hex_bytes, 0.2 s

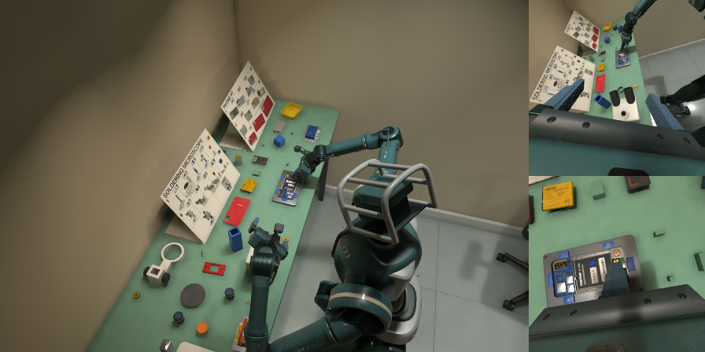R 107 1411 1288, -52 84 16, 30 0 95, 0. L -7 1079 734, 10 52 85, 76 51 -41, 110. Base. Camera 1451, -2 74 67, 100 3 0

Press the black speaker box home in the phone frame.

7E37FF82F800800800FFF800800800800800800000800800800
